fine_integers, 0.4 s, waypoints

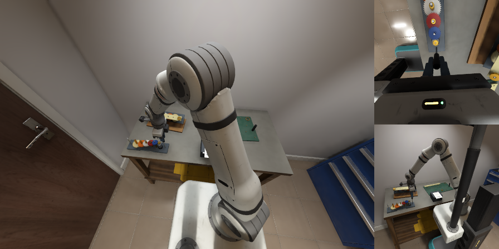R 379 356 131, 0 0 -100, 100 1 0, 15. Base. Head 8 51. Camera -1 160 746, 63 8 -77, 13 -99 0
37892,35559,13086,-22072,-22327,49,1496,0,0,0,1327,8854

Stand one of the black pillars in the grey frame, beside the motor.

37903,35572,11251,-22072,-22329,53,0,0,7,-3,1314,8850
